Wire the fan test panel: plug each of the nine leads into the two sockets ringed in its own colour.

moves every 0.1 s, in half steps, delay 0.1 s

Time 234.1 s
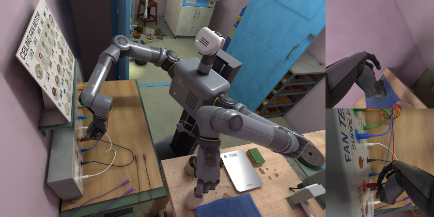C548 R442697363458558430523581554000t516535608i524550609m506545564r486543556e464627463 L551640299507599487500513599018t518478607i526430609m506456575r487460567e633621333

R478498496
R475498493
R470498494
R472498495
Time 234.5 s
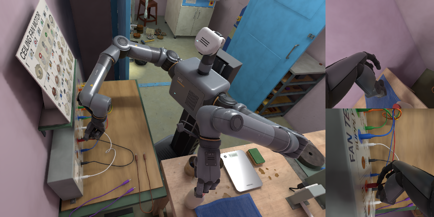C548 R439697362458558430523581554000t515535608i524551609m506545564r486543556e464628463 L551640300507599487500513599018t518478607i526430609m506456575r487460567e633621333

R472496495
hold
R474498495
R484498498
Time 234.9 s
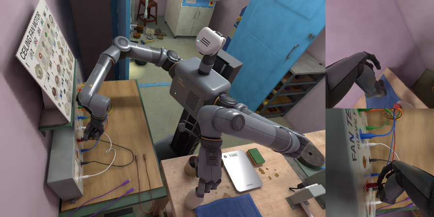C548 R439697362459559430523581554000t515536608i524551609m506545564r486543556e464628462 L552640300507599487500513599018t518478607i526430609m506456575r487460567e633621333

R494498500
R496500501 L492502500
R496498499 L498500501
hold
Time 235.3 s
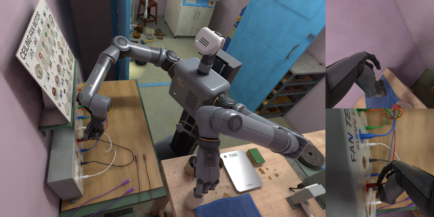C548 R439697362458558430523581554000t515535608i524551609m506545564r486543556e464628463 L550640299507599487500513599018t518478607i526430609m506456575r487460567e633621333

hold
R498500499i499489493 L498500499
R502500501t503505497i500496496m500499502r500499502
R506498502t502495499i501509499m500500506r500499505
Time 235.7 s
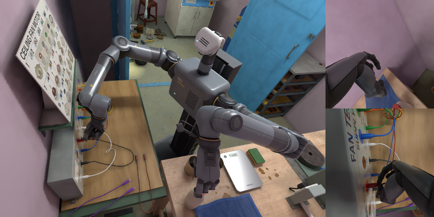C548 R439697362458558430523581554000t515535608i524551609m506545564r486542557e464628463 L550640299507599487500513599018t518478607i526430609m506456575r487460567e633621333

R509498505t502488500i502518500m500498508r500498509
R519492513t501487500i502519500m500499509r500499508
R527486522500502500500i501511500m500500506
R538478527506512500500t500497500r500500502
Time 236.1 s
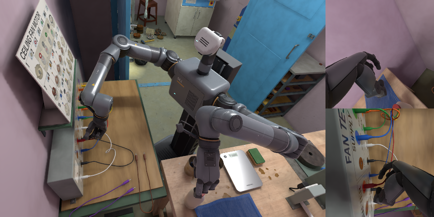C548 R443695365457558430523581554017t517523608i526570608m506543574r487541566e464626466 L551640299507599487500513599018t518478607i526430609m506456575r487460567e633621333

R553476527515524498500
R570478523522538494500e521462460
R585482516529546491500
R588494505530550489500
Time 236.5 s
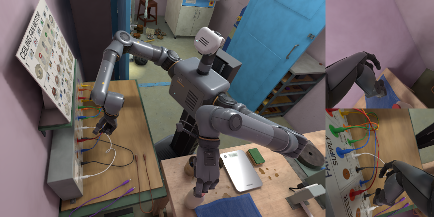C548 R457691371445568452540572557018t517523608i526570609m506544575r487541566e468619459 L550640299507599487500513599018t518478607i526430609m506456575r487460567e633620333

R585510494530552487500
R577526483529552485500
R573534474526552482500
R569544467522550479500
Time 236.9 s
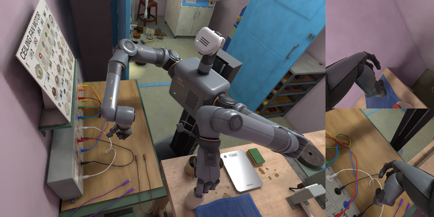C548 R474695369442581491568554550018t517523608i526570609m506544575r487541566e475623440 L551640299507599487500513599018t518478607i526430609m506456575r487460567e633620333

R566548462519550476500
R560554462517550474500
R553556463515550473500
R545558464512550472500
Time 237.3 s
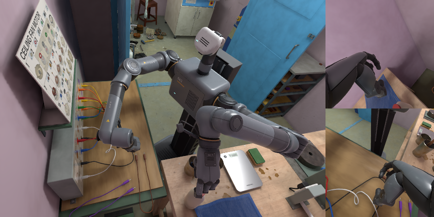C548 R488707362461589522591533526018t517523608i526570609m506544575r487541566e483639425 L551640299507599487500513599018t518478607i526430609m506456575r487460567e633620333

R538558467507550473500
R528558472503550472500
R520554480501550471500
R509544488500542475500
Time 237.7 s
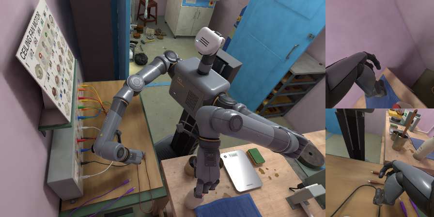C548 R496719356492593536599512490018t517523608i526570609m506544575r487541566e487656421 L551640299507599487500513599018t518478607i526430609m506456575r487460567e633620333

R502532494498530483500
R499516498498516491500
hold
R500500500
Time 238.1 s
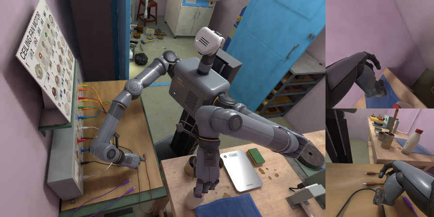C548 R497723355506593536597504476018t517523608i526570609m506544575r487541566e487661423 L550640299507599487500513599018t518478607i526430609m506456575r487460567e633620333

hold
R502504501t500503500i500498501
R515520504500496500500t500505500i499496501
R531538506500490500500i499495500
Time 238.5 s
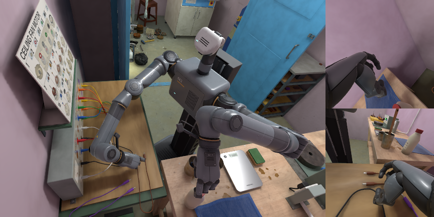C548 R498725356505593536597504477014t517525608i526568609m506544575r487541566e487662423 L550640299507599487500513599018t518478607i526430609m506456575r487460567e633620333

R528540505500490500500i499495500
R516534502500492500500i499495500
R504524499t500501500i499495500
R500516500t500502500i499495500
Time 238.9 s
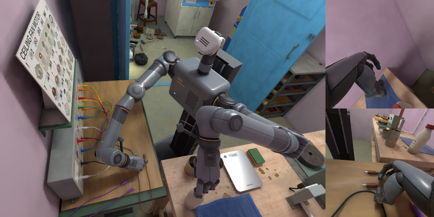C548 R502733356503593537598504483008t517528608i525562609m506544575r487541566e490666421 L551640299507599487500513599018t518478607i526430609m506456575r487460567e633620333

R499510502t500503500i499495500
R499506502t500504500i500495500
Ri500494500
Rt500504500i500494500
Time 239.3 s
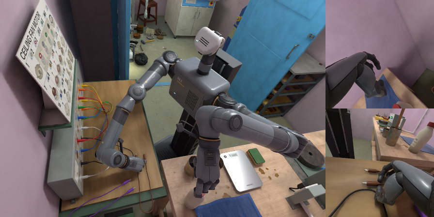C548 R502734356503593536598504483002t517531608i525555609m506544575r487541566e491667421 L550640299507599487500513599018t518478607i526430609m506456575r487460567e633620333

Rt500504500i500494499
Rt500505500i500495499
Rt500502500i500499500
Rt500504498i500496498m500500499
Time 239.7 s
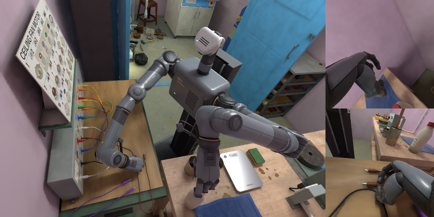C548 R502734356503593536598504483000t517532608i524550609m506544575r487541566e491667421 L550640299507599487500513599018t518478607i526430609m506456575r487460567e633620333

R504502501t501509496i500493495m500500497r500500497
R502498501t501512495i499490493
R502488501t501510496i499491494m500500497r500500497
R500480500t502508497i500493496m500500497r500500497
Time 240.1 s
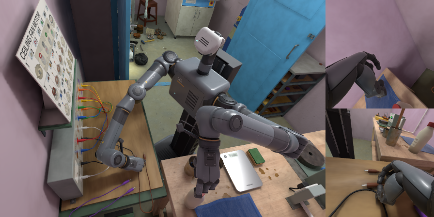C548 R502733356503593536598504483000t516534607i524549608m506544572r487541563e490666421 L551640299507599487500513599018t518478607i526430609m506456575r487460567e633620333

R500472500t502505498i500495497m500500497r500500497
R500468500m500500497r500500497
R500478500t502505498m500500497r500500497
Rm500500497r500501498
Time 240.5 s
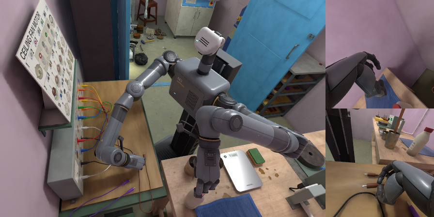C548 R502727356503593536598504483000t516534608i524549609m506544568r487541560e488663422 L551640299507599487500513599018t518478607i526430609m506456575r487460567e633620333

hold
hold
R502482501500488508500
R506462502500474516500
R512444503498462522500
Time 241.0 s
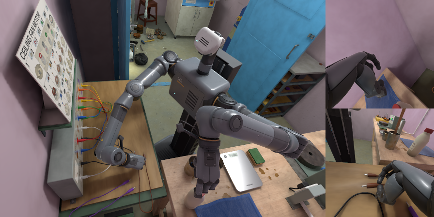C548 R502725356497593536599508489000t516534608i524549609m506544566r487542559e488659421 L550640299507599487500513599018t518478607i526430609m506456575r487460567e633620333

R514436508499456529500
R512432509496452532500
R508436508492452531500
R500440506488452528500
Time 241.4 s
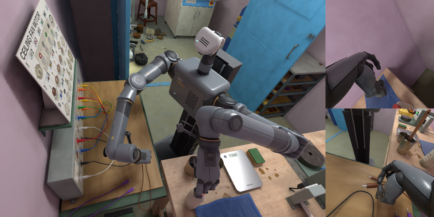C548 R504711358466590527593529521000t516534608i524549609m506544566r487542559e489642419 L551640299507599487500513599018t518478607i526430609m506456575r487460567e633620333

R492446506486454527500
R481454503485454527500e499426518
R468462502481454524500
R455470498480454522500m500501498r500501499
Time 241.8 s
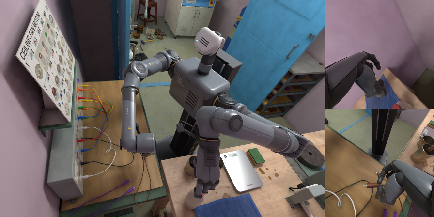C548 R500700357443582501573550546000t516534608i524549609m506544566r487542559e488627423 L551640299507599487500513599018t518478607i526430609m506456575r487460567e633621333

R439478494476452520500
R426488491474452518500
R416494490473454516500
R409500486472454513500
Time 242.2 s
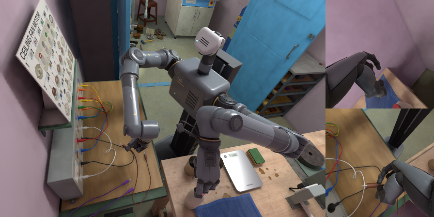C548 R486696354438570464545569556000t516534608i524549609m506545564r487542558e481619434 L551640299507599487500513599018t518478607i526430609m506456575r487460567e633621333

R401504484468454510500t502507497i500494496m500500499r500500499
R399508481469454506500t502508497i499493496
R401510482470454502500i499492495
R421508485473462499500t502510496i499491494
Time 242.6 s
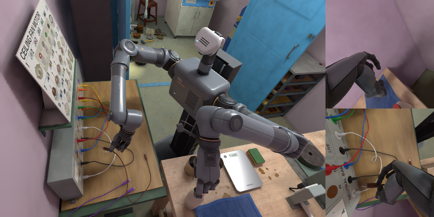C548 R465697349453554430521584550000t516534608i524549609m506545564r486542557e470623450 L551640299507599487500513599018t518478607i526430609m506456575r487460567e633621333

R445504489480472499500t502511495i499490493
R473500493488484499500t503511495
R492498498t503508497i500492495
Rt503505498i500495496
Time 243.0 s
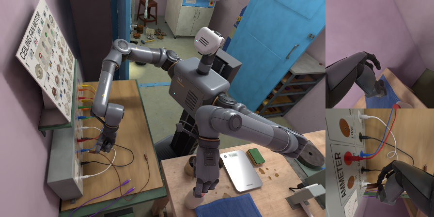C548 R455697347467545417514589542000t515535608i524549609m506545563r486542557e466628456 L550640299507599487500513599018t518478607i526430609m506456575r487460567e633621333

hold
hold
hold
R496502499
